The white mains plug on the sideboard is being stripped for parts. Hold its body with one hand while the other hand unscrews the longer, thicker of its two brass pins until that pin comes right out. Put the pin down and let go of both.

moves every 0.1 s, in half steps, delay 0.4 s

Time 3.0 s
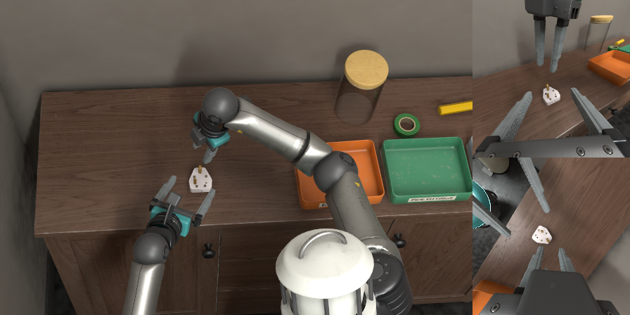C561 R494880466488599509450486585030e562846436 L491885449531545584594498466080e465867332

hold
R500500500 L500500500
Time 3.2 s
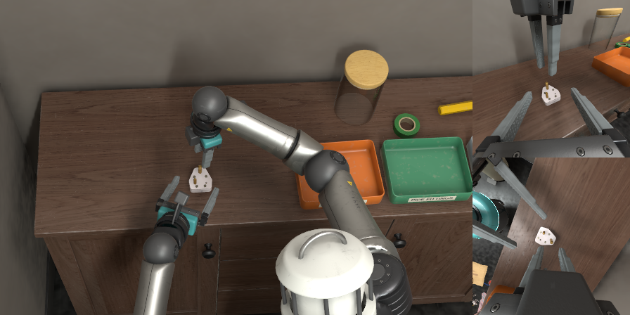C561 R495884466495600504463495593030e557844436 L493890451528546584595499469080e470871333

R500500500500500500500
hold
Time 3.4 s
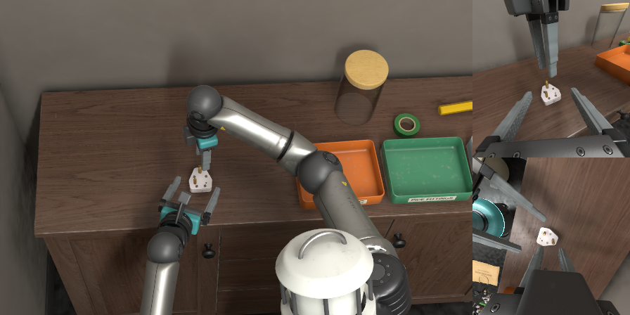C561 R495887465500600500471500596030e554844435 L494892453526546585596500471080e474873335

hold
R496506501 L500508506
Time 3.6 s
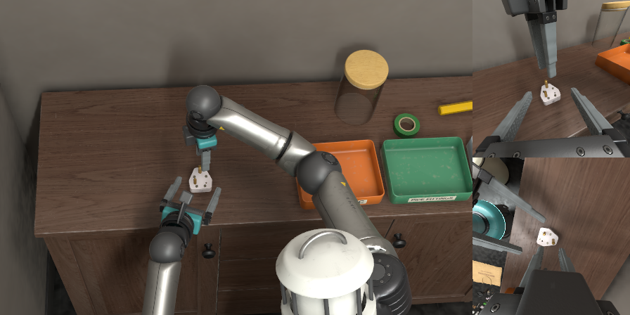C561 R495887465500600500472500596030e553844435 L494892453525547585596500471080e475874335

R493518504 L500522516e525510513
R494532505 L504534526500498500500e540514521
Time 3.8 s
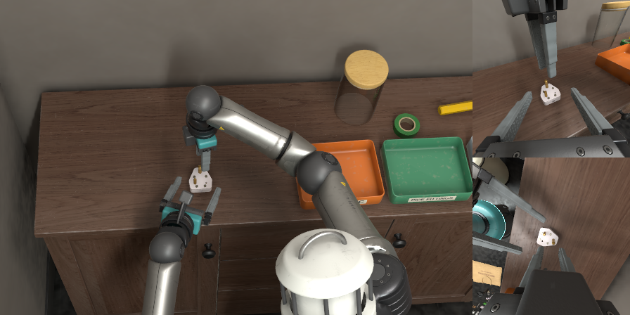C561 R495887465500600500472500596030e553844435 L494892453525547585596500471080e475874335

R495542504500500500494 L505542530500498500494e545510527
R497542500 L505538530e535500528
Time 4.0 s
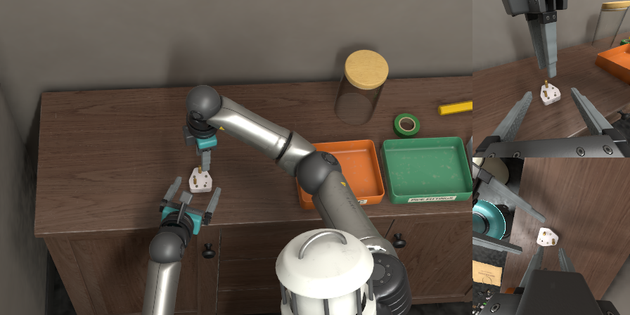C561 R495887465500600500472500596030e553844435 L494893453525547585596500471080e475874335

R499536498500500500492 L505532524500500500491
R500524500 L503522519
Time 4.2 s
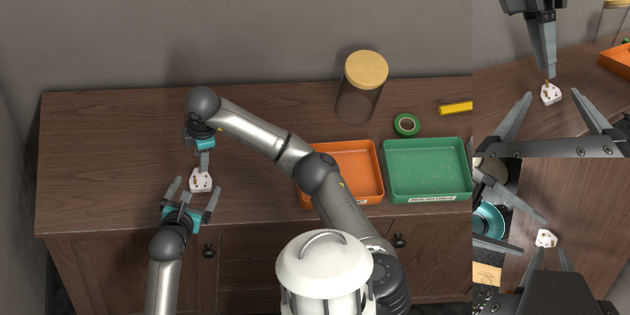C561 R494889466500600500472500596030e552844434 L494896455525547585596500471080e477875336

R500516500 L503516513
R500510500 L501508507
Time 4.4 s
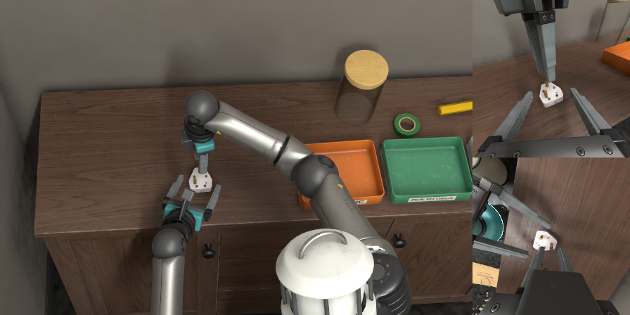C561 R493894466500600500472500596024e552846434 L494900458525547585596500472074e481876339

L500502503
hold
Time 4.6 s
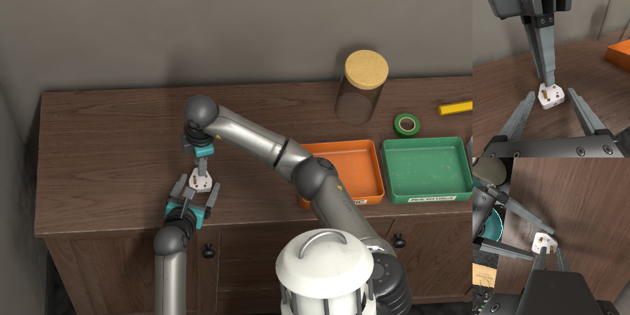C561 R493897466500600500472500596019e552848433 L495903461525547585596500472068e484875342

L500500500500500500460
L500500500500500500460
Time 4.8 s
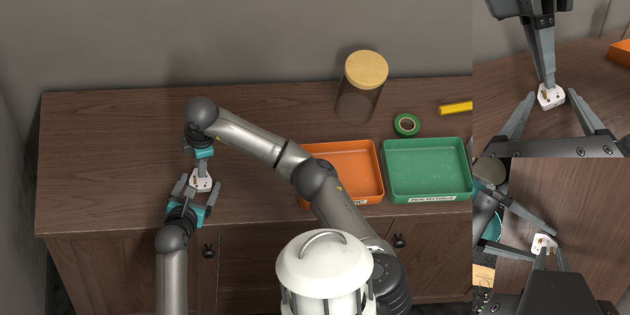C561 R493899466500600500472500596019e552848433 L495905462525547585596500472068e485874343

L500500500500500500460
L500500500500500500460
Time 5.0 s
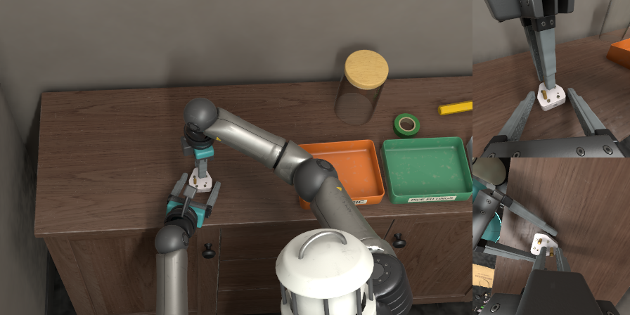C561 R493899466500600500472500596019e552848433 L495905462525547585596500472068e485874344

L500500500500500500490
L500500500500500500490
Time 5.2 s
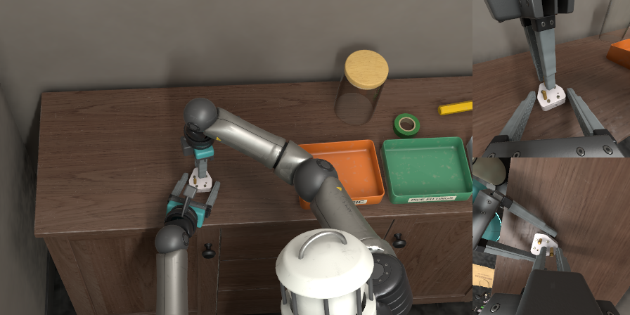C561 R493899466500600500472500596019e552848433 L495905462525547585596500472061e485874344

L500500500500500500490
hold
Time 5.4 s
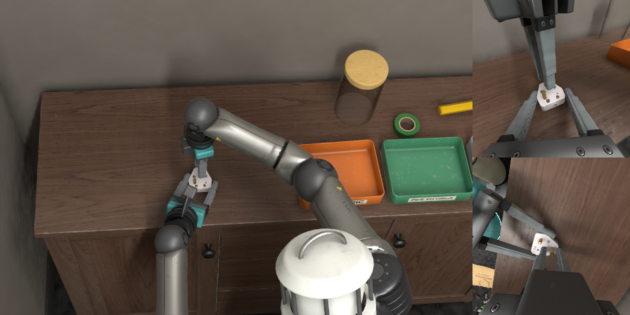C561 R493899466500600500472500596019e552848433 L495905462525547585596500472055e485874344

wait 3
R498500501500500500496
R497498503500500500481
hold
R500500500
hold
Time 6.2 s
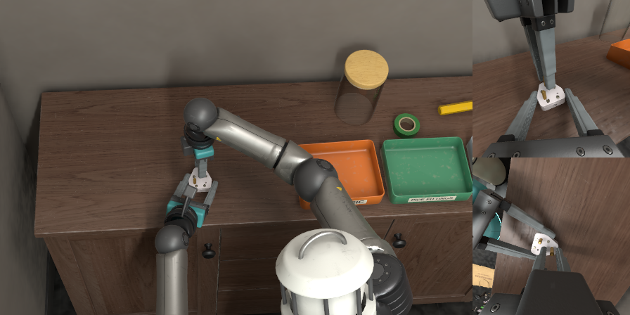C561 R493899466500600500472500596019e552848433 L495905462525547585596500472055e485874344

R500500500500492500500
R500500500500454500500
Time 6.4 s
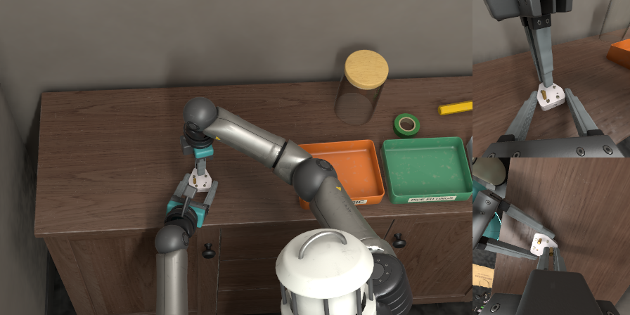C561 R493899466500600500472500596007e551848433 L495904462525547585596500472055e485874344

R500500500500414500500
R500500500500394500500
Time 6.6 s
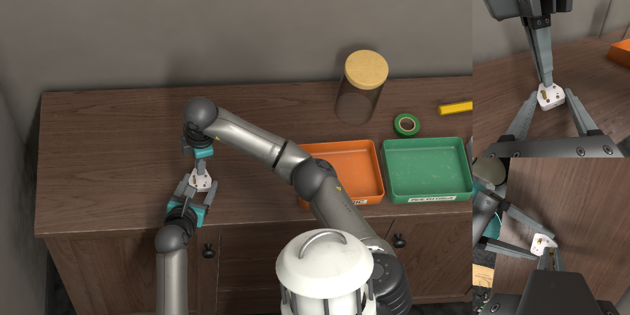C561 R493899466500600500472500596007e551848433 L495905462525547585596500472055e485874344

R500500500500388500500
R500500500500386500500
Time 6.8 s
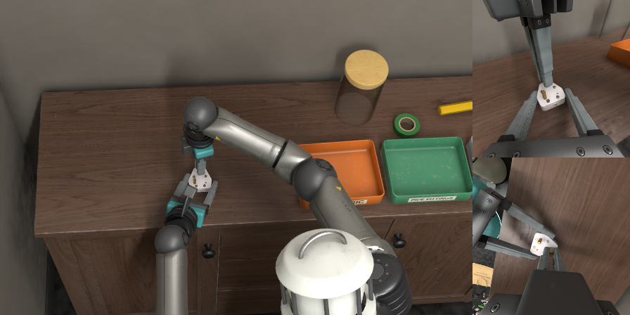C561 R493899466500600500466500594007e551848433 L495905462525547585596500472055e485874344

R500500500500386500500
R500500500500386500500
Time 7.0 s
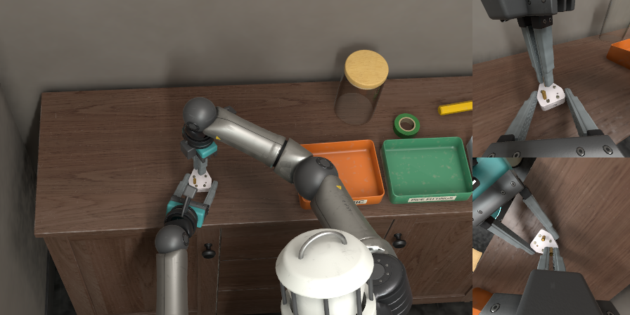C561 R493899466500600500435500576007e552847433 L495905462525547585596500472055e485874344

R500500500499388498500
R500500500499388498500
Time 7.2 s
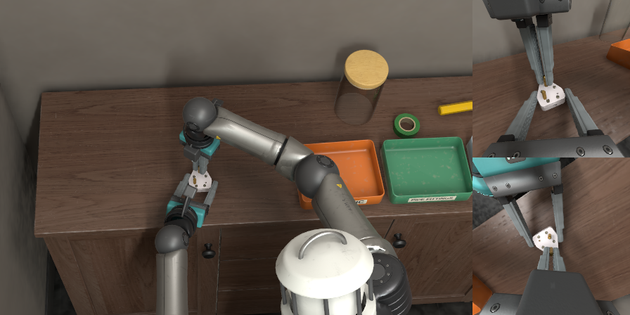C561 R493899466500600500410500543007e552846434 L495905462525547585596500472055e485874344

R500498500498386501500
R500498500498386501500
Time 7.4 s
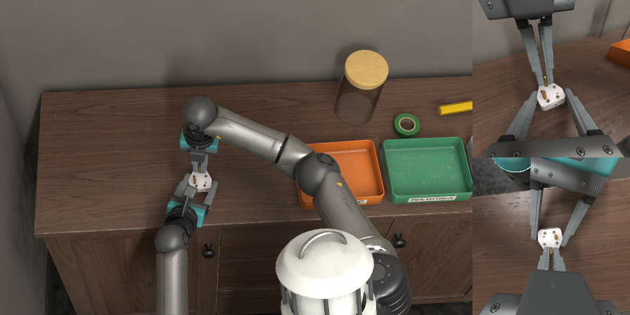C561 R493899466500600500400500503007e553845434 L495905462525547585596500472055e485874344

R500500500500386500500
R500500500500388500500
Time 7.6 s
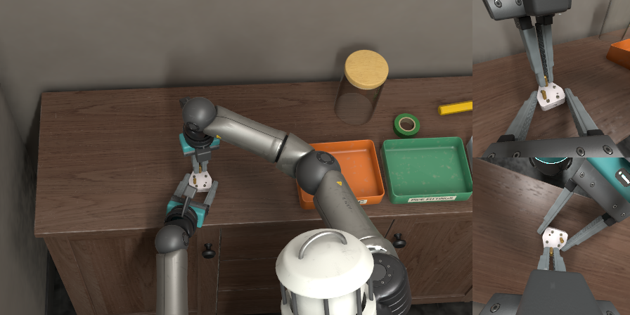C561 R493899466500600500407500463007e553844435 L495905462525547585596500472055e485874344

R501498502500388500500
R501498502500386500500
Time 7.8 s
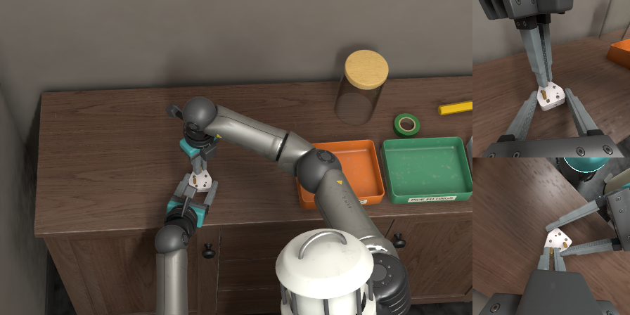C561 R493899466500600500431500428007e553843435 L495904462525547585596500472055e485874344

R500498500500386500500
R500498500499386498500
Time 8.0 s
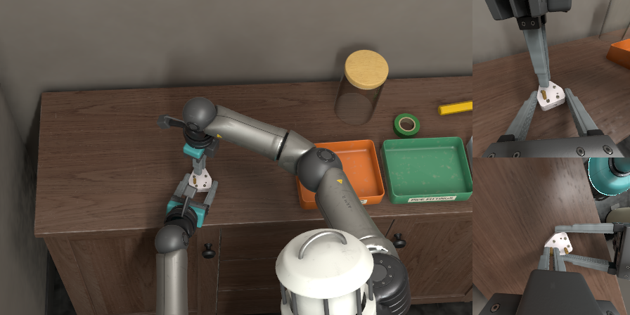C561 R493899466500600500466500406007e553842435 L495905462525547585596500472055e485874344

R500498500499388498500
R500498500500388500500
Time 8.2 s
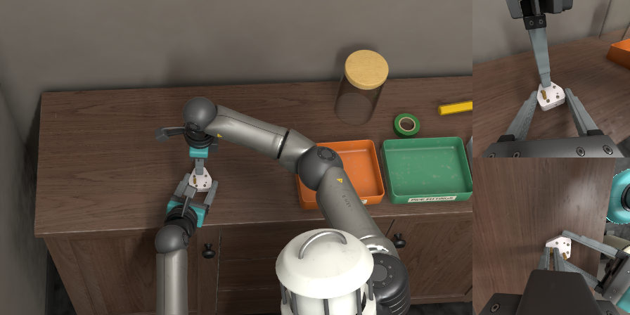C561 R493899466500600500507500400007e553841436 L495904462525547585596500472055e485874344

R501498502498386501500
R501498502500386500500
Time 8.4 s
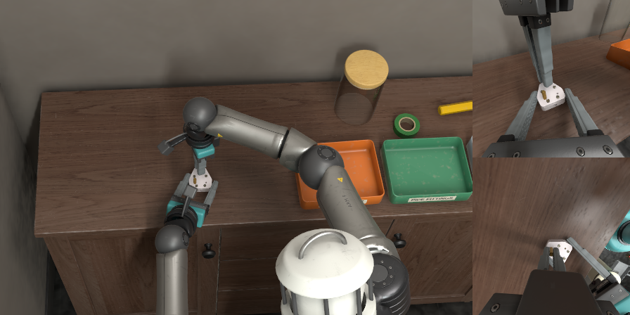C561 R493899466500600500547500412007e554840436 L495904462525547585596500472055e485874344

R500498500500388500500
R500498500500388500500
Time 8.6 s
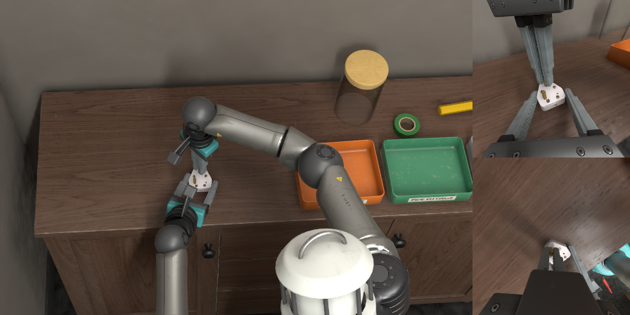C561 R493899466500600500578500438007e553839436 L495904462525547585596500472055e485874344

R500498500500396500500
R500498500500434500500
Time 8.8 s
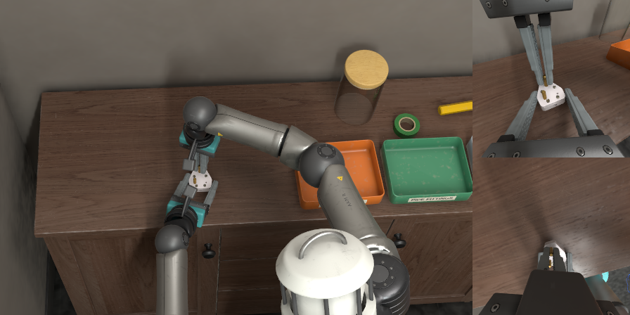C561 R493899466500600500597500475007e554839436 L495904462525547585596500472055e485874344

R500498500500474500500
hold
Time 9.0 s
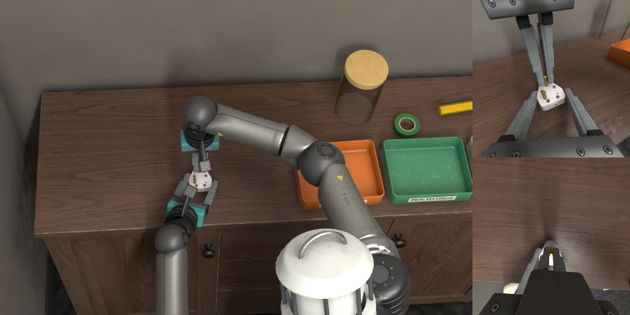C561 R493899466500600500599500516007e554838437 L495904462525547585596500472055e485874344

hold
R501498502500500500510
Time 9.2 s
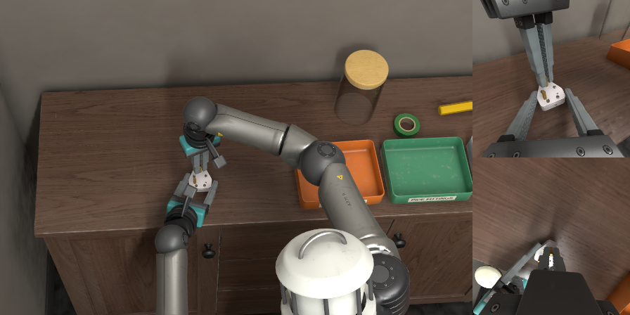C561 R493899466500600500587500549007e554838437 L495904462525547585596500472055e485874344

R500498500500500500508
R500498500
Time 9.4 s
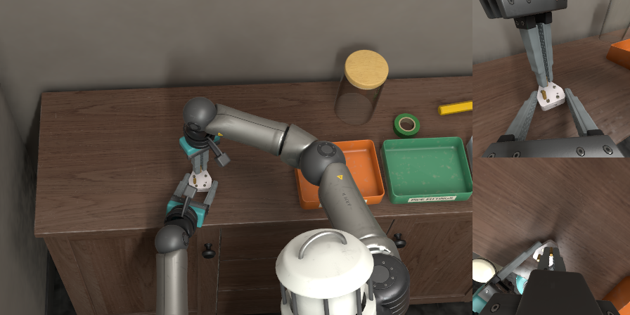C561 R493899466500600500584500554007e554837437 L495904462525547585596500472055e485874344

hold
R500502500499508498500
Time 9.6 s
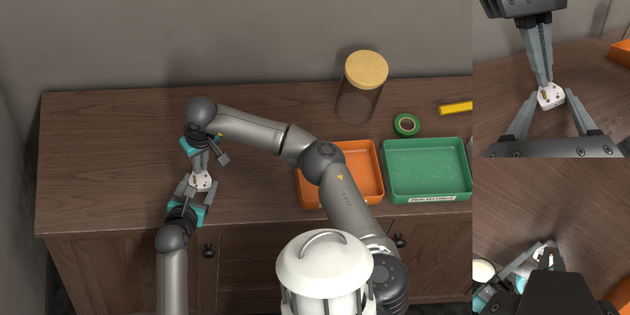C561 R493899466500600500584500554007e554837437 L495904462525547585596500472055e485874344

R500502500499546498500
R500500500500588500500
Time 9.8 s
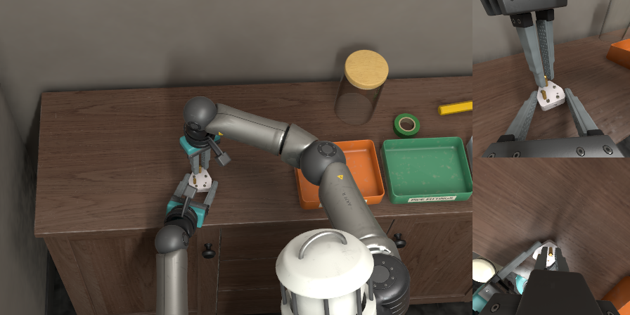C561 R493898466500600500584500554015e554837437 L495905462525547585596500472055e485874344

R500500500502608499500e499514496
R500500500502612499500
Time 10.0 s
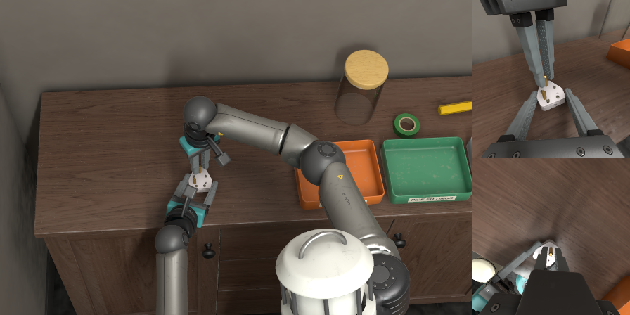C561 R493898466500600500585500553015e554837437 L495905462525547585596500472055e485874344

R499502498500612500500
R500500500501614502500
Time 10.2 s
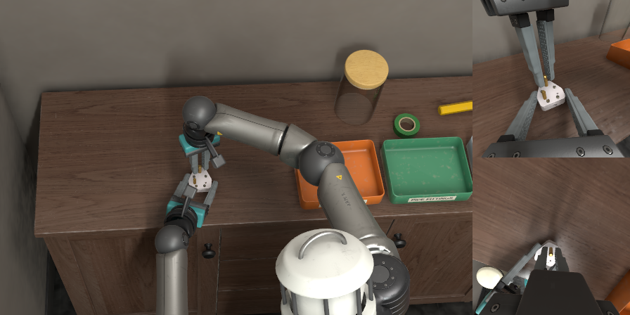C561 R493898466500600500594500533015e553837437 L495905462525547585596500472055e485874344

R500502500500614500500
R500500500500614500500
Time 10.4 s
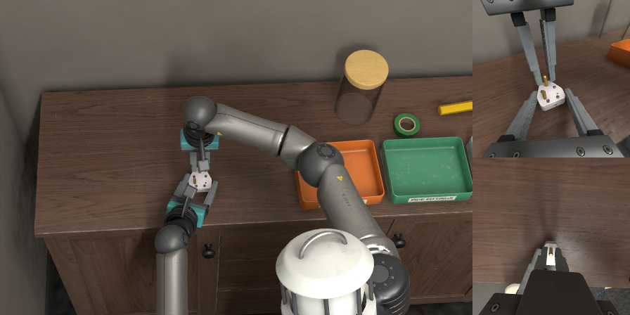C561 R493898466500600500600500493015e553839436 L495905462525547585596500472055e485874344

R500500500500612500500
R501500502502612499500
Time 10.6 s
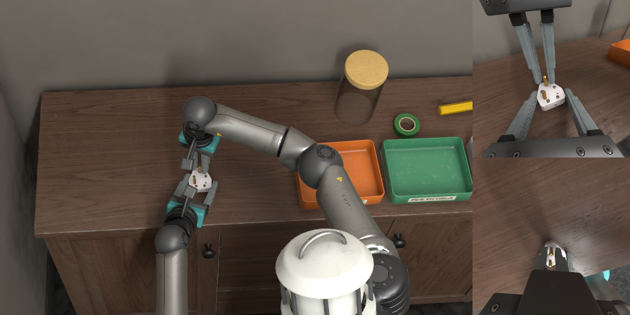C561 R493898466500600500588500453015e553840436 L495905462525547585596500472055e485874344

R500502500502614499500
R500502500500614500500
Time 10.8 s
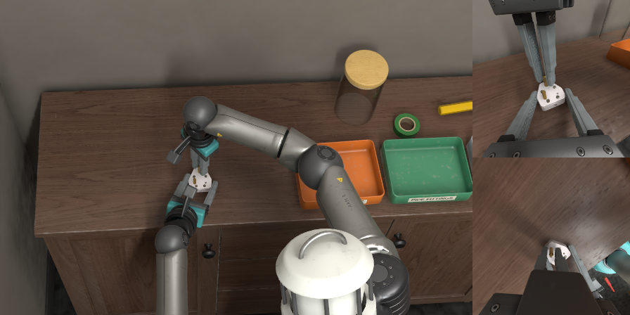C561 R493899466500600500562500421015e553840436 L495905462525547585596500472055e485874344

R500500500500614500500
R500500500500612500500
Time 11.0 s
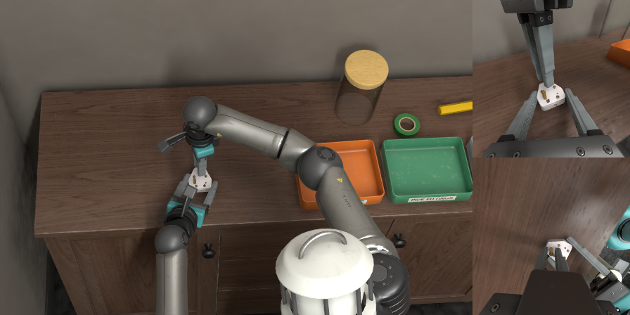C561 R493898466500600500525500403015e553841436 L495905462525547585596500472055e485874344

R499500498502612499500
R500500500502614499500
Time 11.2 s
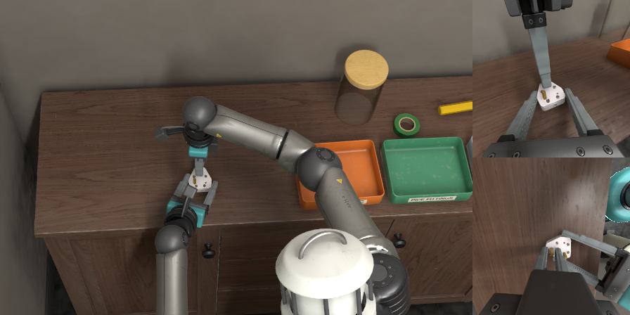C561 R493899466500600500483500401015e553841436 L495905462525547585596500472055e485874344

R500500500500614500500
R500500500500614500500
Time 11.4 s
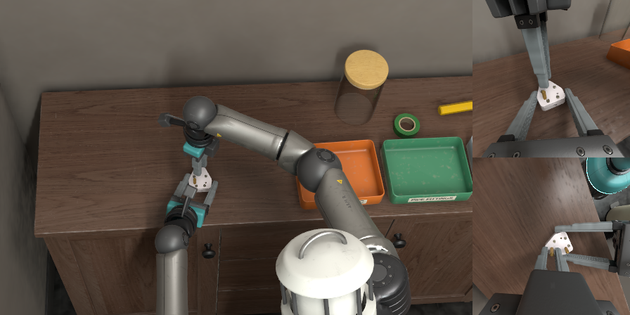C561 R493899466500600500445500417015e553842435 L495905462525547585596500472055e485874344

R500500500502612499500
R500502500502612499500
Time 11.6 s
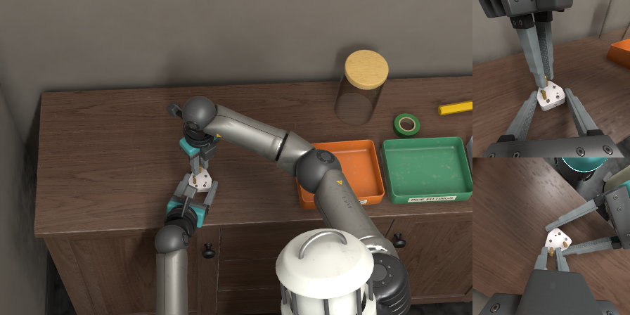C561 R493899466500600500416500446015e553843435 L495905462525547585596500472055e485874344

R500502500500614500500
R500500500500614500500e496516493
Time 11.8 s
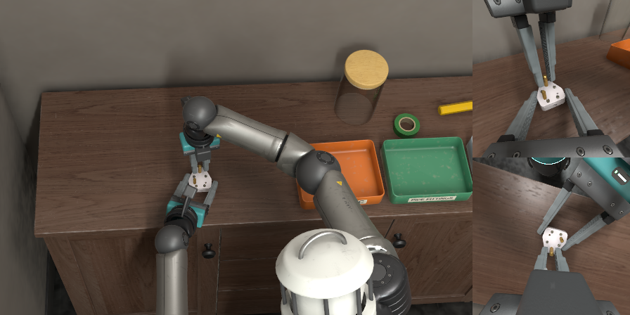C561 R493899466500600500401500485015e553844435 L495905462525547585596500472055e485874344

R500500500502612499500
R500502500502604499500
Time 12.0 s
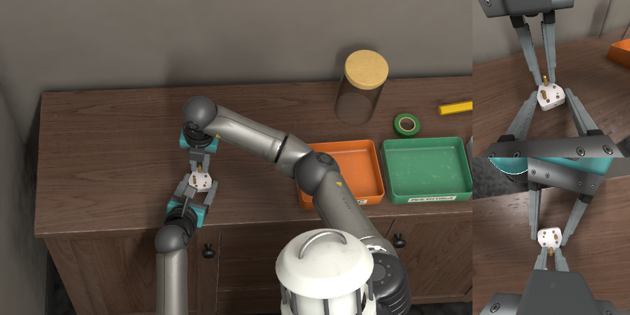C561 R493899466500600500403500526015e552844435 L495905462525547585596500472055e485874344

R500500500500566500500
R500500500500524500500
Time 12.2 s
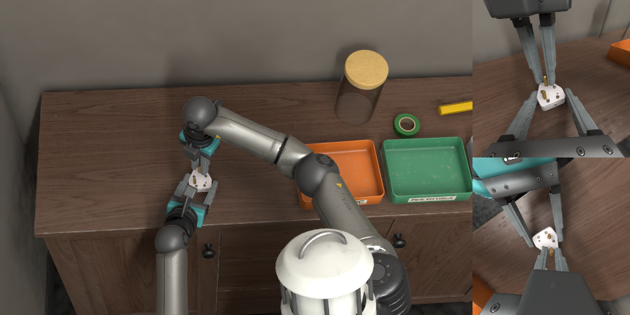C561 R493899466500600500423500563015e552845434 L495905462525547585596500472055e485874344

R500500500500504500500
R500500500500500500485
